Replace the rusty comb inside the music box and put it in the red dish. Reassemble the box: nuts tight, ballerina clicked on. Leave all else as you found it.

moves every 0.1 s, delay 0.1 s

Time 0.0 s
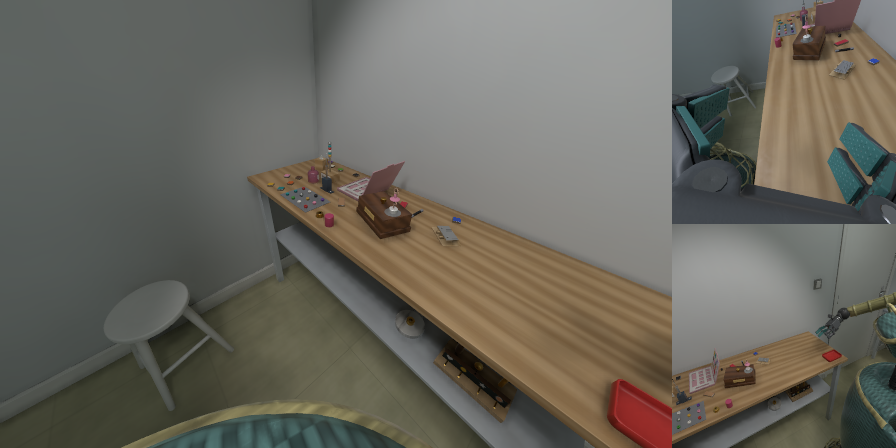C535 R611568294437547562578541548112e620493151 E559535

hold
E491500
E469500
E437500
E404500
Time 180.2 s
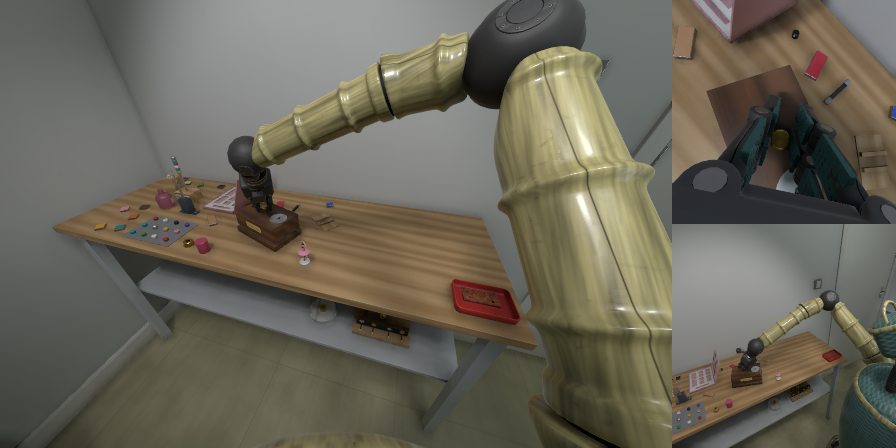C535 R436592404484583554596500529020e550499333 E498535

R500504499
R500504500
R500503500
hold
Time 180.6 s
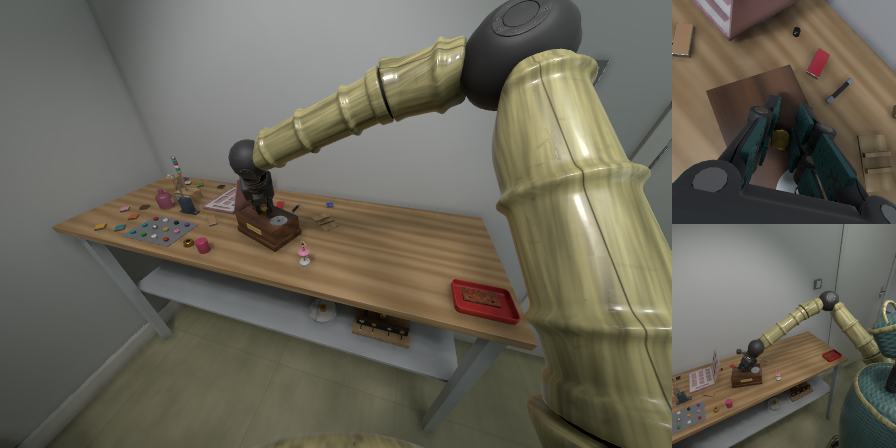C535 R436594404484583554596500529020e550500333 E498535

hold
R496501504
R492501508
R488501511
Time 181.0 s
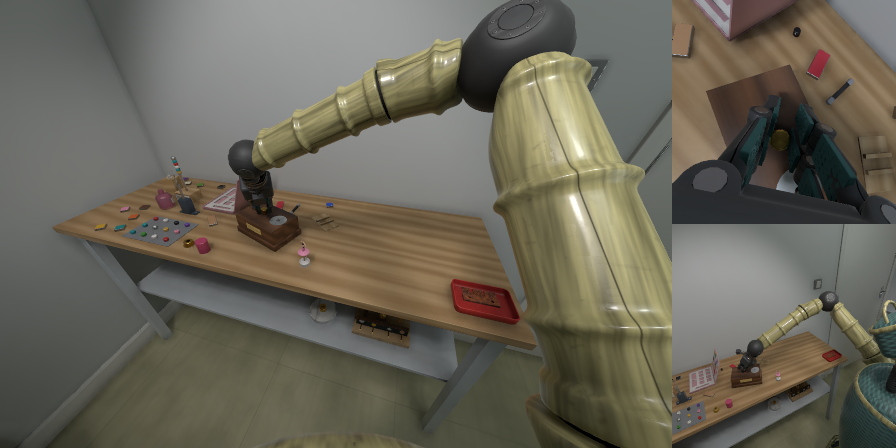C535 R435594406484583554596500529020e549500334 E498535

R487500513
R486500513501501500500
R487499512
R489499510
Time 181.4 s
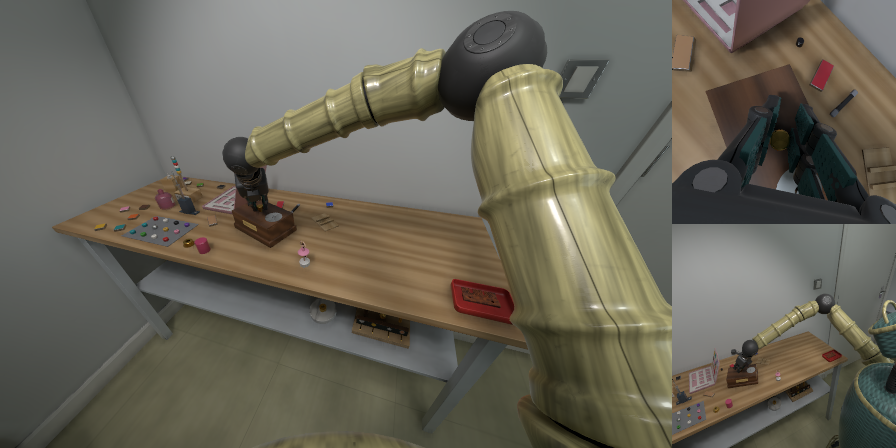C535 R430594410485583554596499528020e544503336 E498535

R491499508
R495499505
hold
R500499500
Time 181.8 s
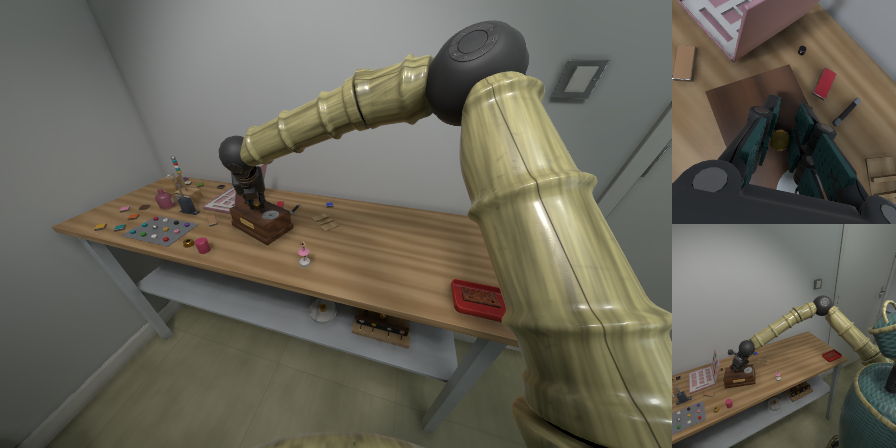C535 R428594413485583554596499528020e541505337 E498535

R502499498
hold
hold
hold
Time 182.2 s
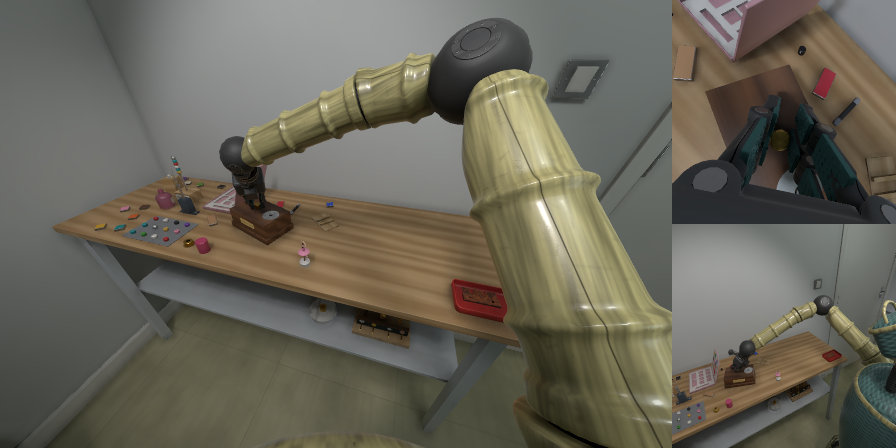C535 R428594412484583554596499528020e542505336 E498535

hold
hold
R501500499500500500511
hold
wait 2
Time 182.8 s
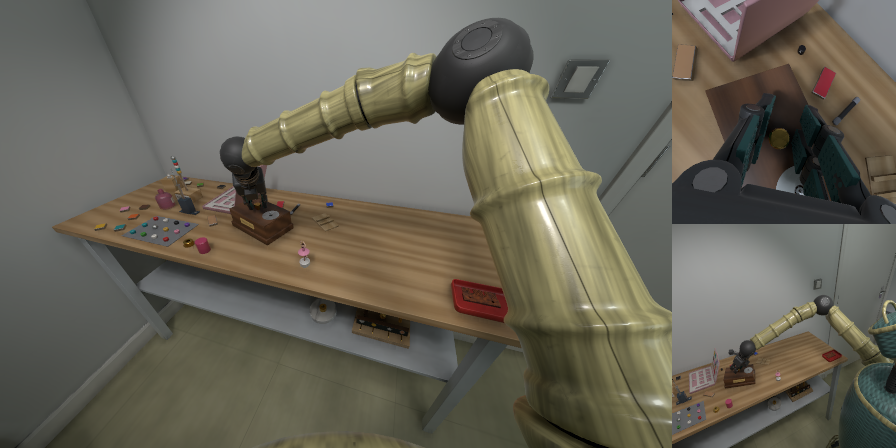C535 R428594412484582554596500528032e542505336 E498535

R499500500
hold
hold
hold
R500488500
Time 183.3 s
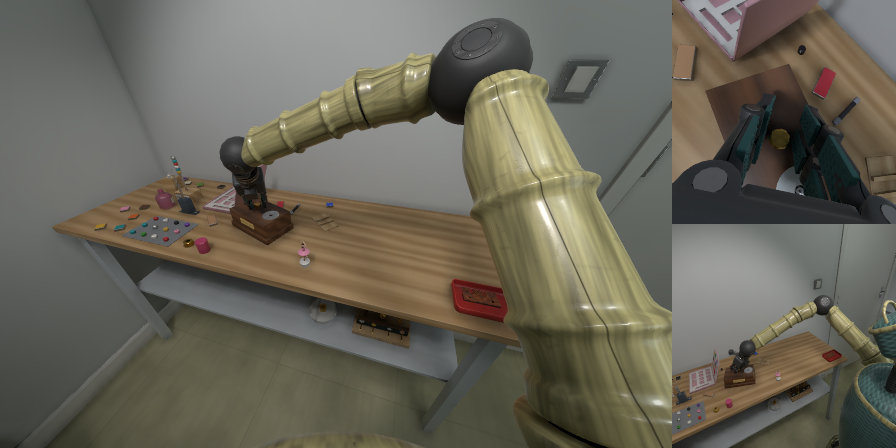C535 R428594412484583554596499528031e542505336 E498535

R502478498500500500503
R509476489500499500500
R517482478501497500505
R526491469501497500500
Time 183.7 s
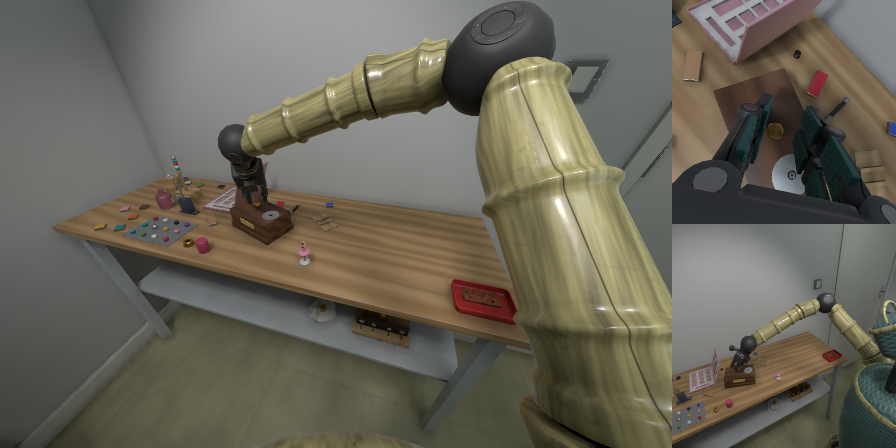C535 R431586409484582554596499529037e545501334 E498535

R531498463500497500503
R533503461500497500500
R534504461500497500503
R534503460500497500500
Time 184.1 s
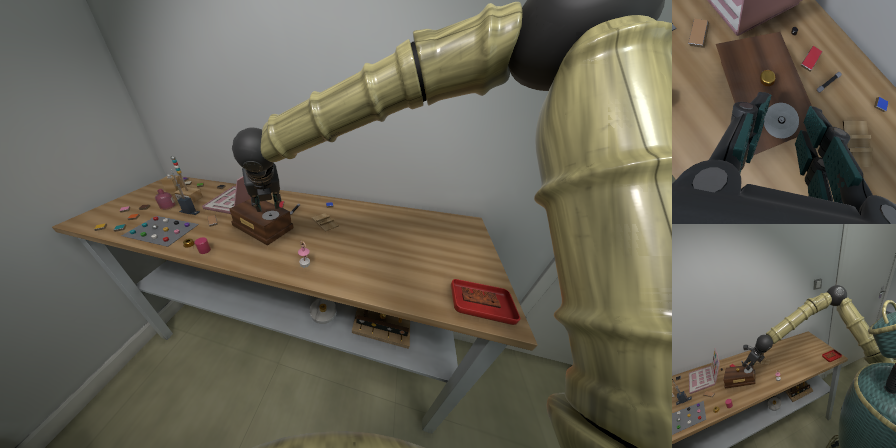C535 R443585395481581555594499533041e560493327 E498535

R534503460499497500500
R533503460499497500500
R533503460500497500505
R533503460500497500500
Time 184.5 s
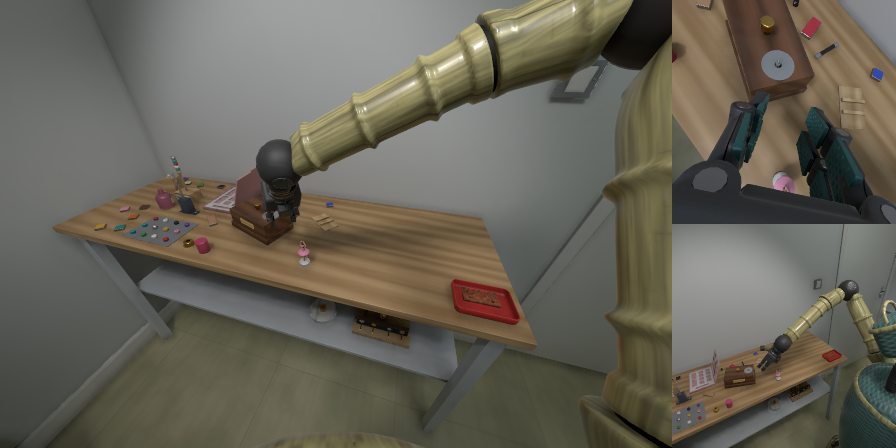C535 R459586376478581554592500538047e576488319 E498535

R534504460499497499503
R533508462499497499500
R529513466500497500500
R518518478500497500500
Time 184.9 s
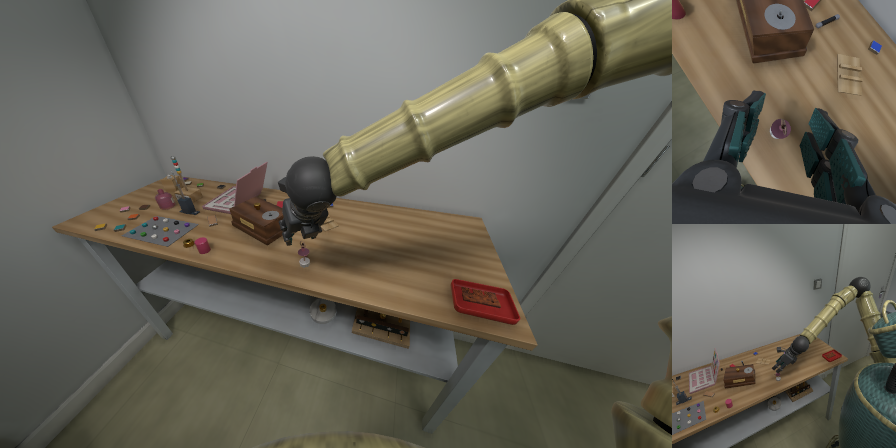C535 R473588359475581554590500543052e591486310 E498535

R508521490
R502515498499499499500
hold
R500499499500500500503
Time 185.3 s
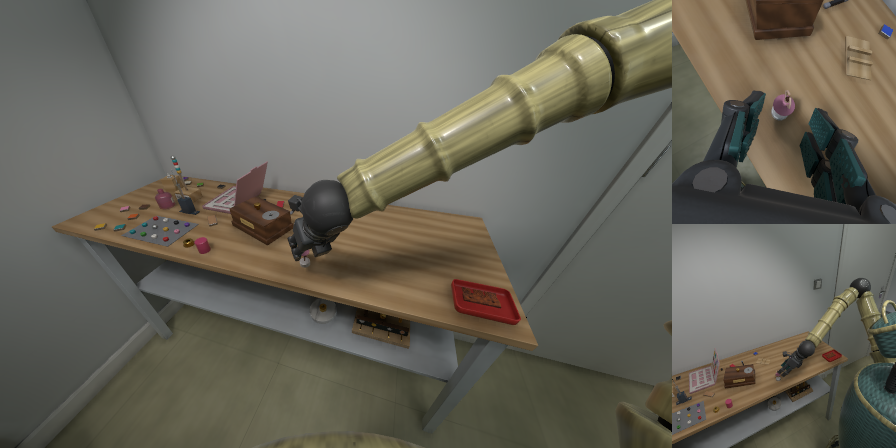C535 R477595355474581553589500545052e596487310 E498535

R499499500500500500503
hold
R500500500
hold
hold
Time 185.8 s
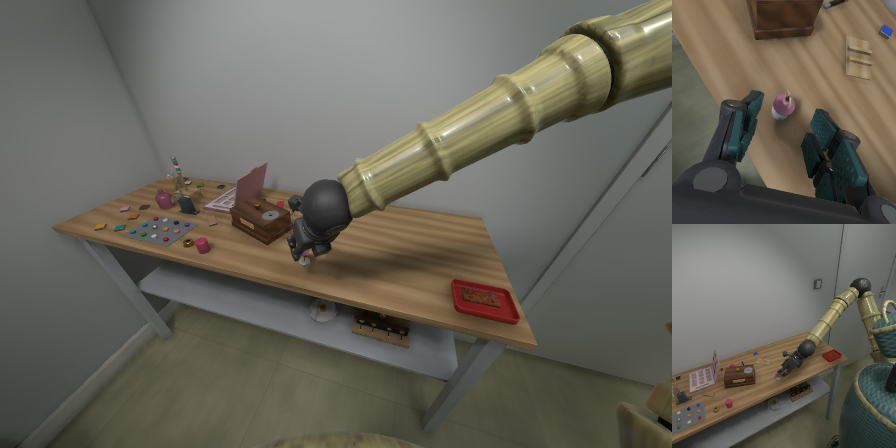C535 R477595355474581553589500545055e595487310 E498535

hold
R497509506500500500496
R494518512500500500493
R492523515
R492522514
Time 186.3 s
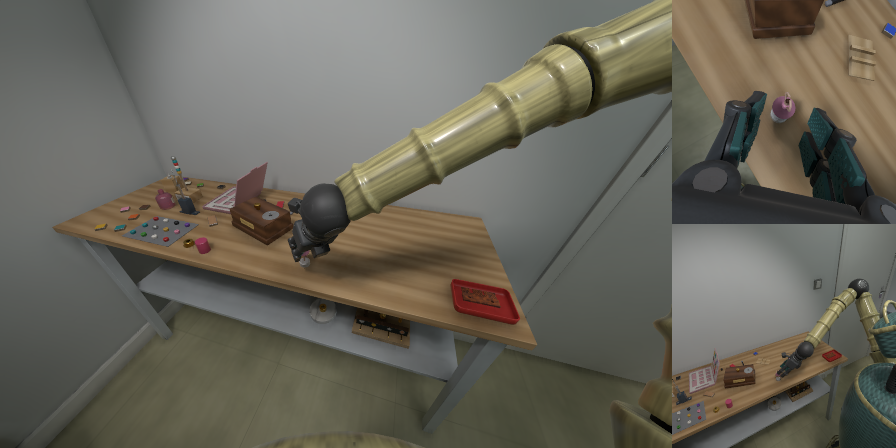C535 R476599358474581553589500545048e593489313 E498535

R493520514
R493519513500500500496
R494517510
R495513508
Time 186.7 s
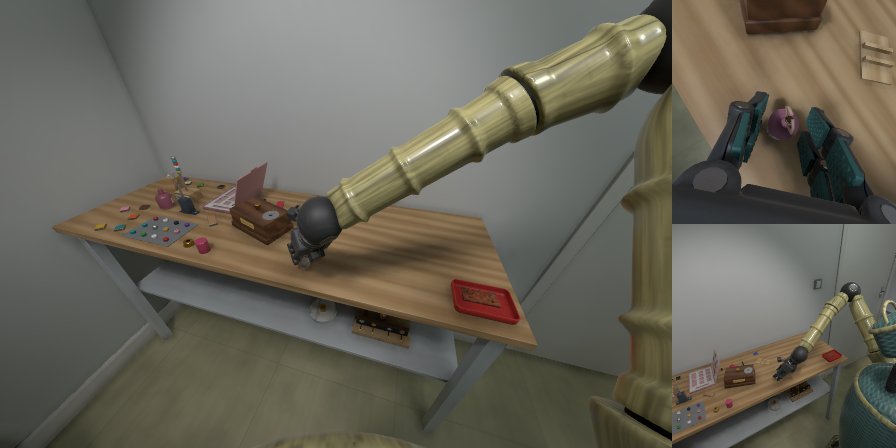C535 R473608364474581552589500545044e587494321 E498535

R498507505
hold
hold
R499500499500500500478
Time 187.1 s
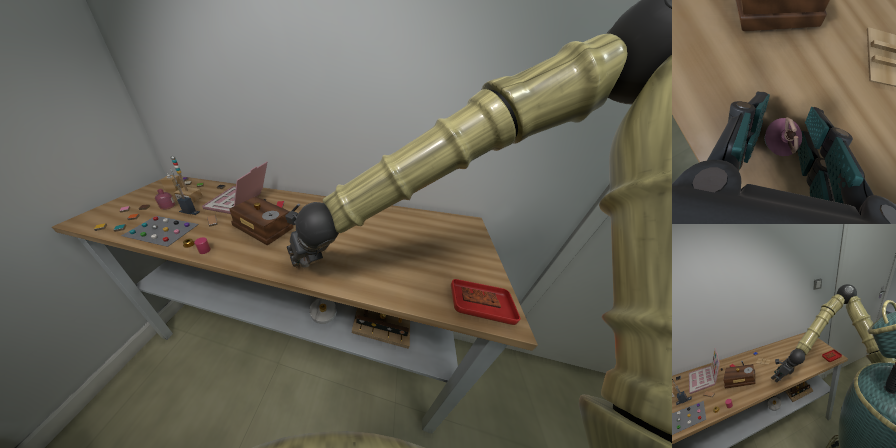C535 R472612366474581552589500545044e586497324 E498535

hold
R500500500
hold
hold
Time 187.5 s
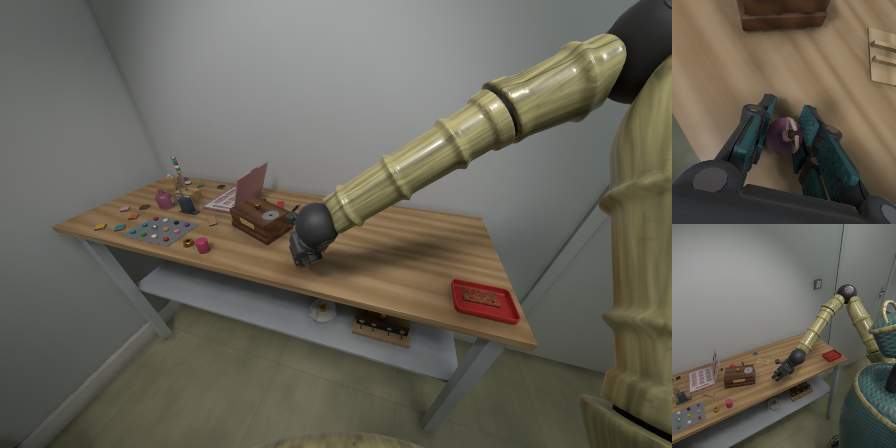C535 R471612366474581552589500545029e586497324 E498535

R500500500500500500492
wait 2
R499488500
R499474500
R499460500500499500500
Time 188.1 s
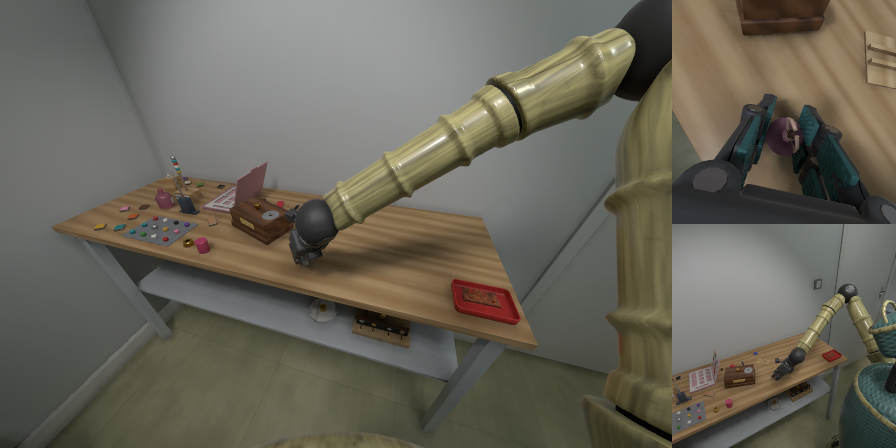C535 R471608366474581552589500545029e586496323 E498535

R496455503500498500500
R488460514
R478471525500498500500
R470484534
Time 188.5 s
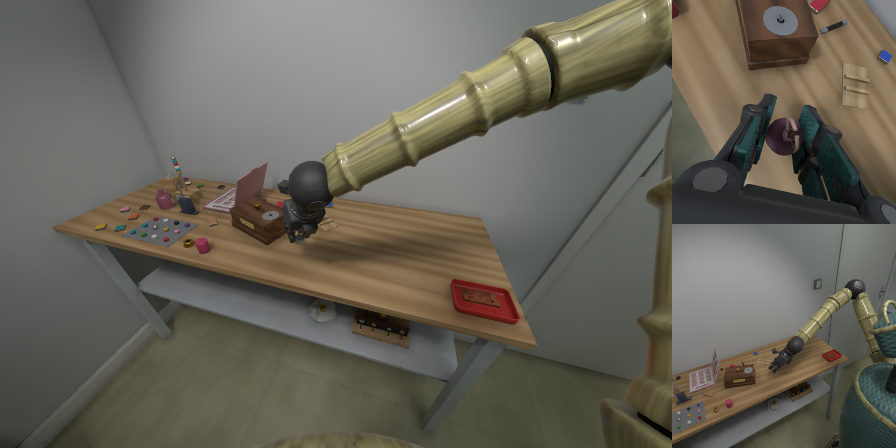C535 R468591370473581552588500547029e588489316 E498535

R468493538500498500500
R467497539
R467497539501499501500
R468497539501498501500
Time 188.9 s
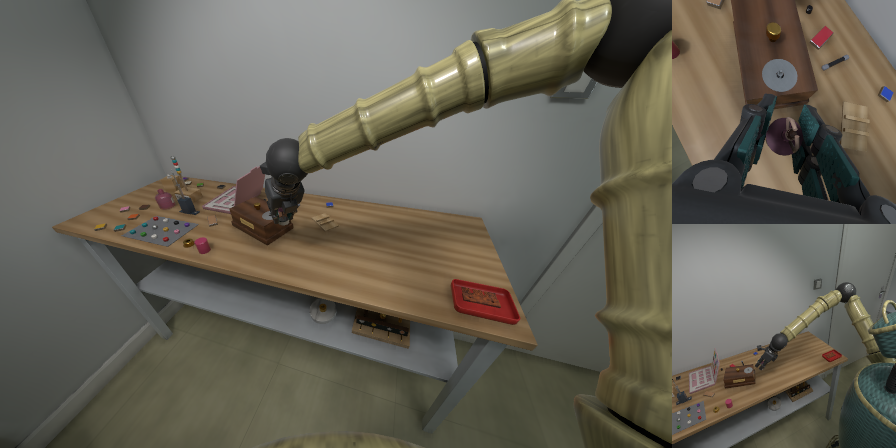C535 R454588386472582550587500549029e578492323 E498535

R470498537
R476499529501499500500
R482499520
R491498510
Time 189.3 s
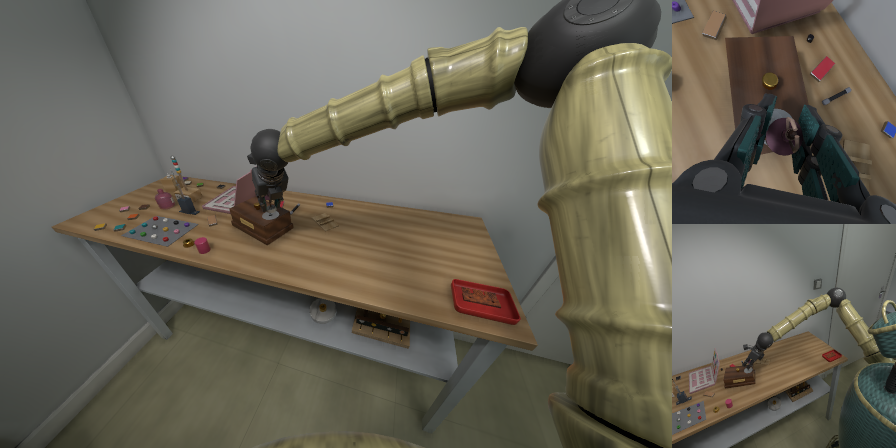C535 R442587400471582550586500551029e566498331 E498535

hold
hold
hold
hold
R500502500
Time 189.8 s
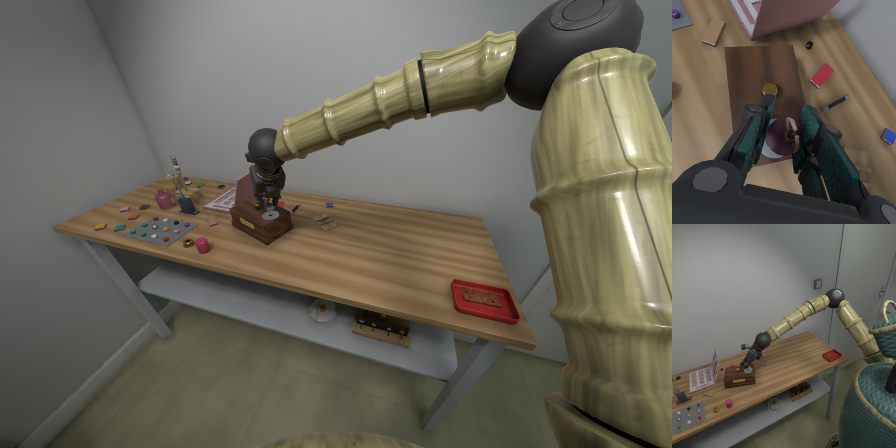C535 R441587402470581551586500551029e564499332 E498535

R500504500
R499505500
R499505500
R500505500
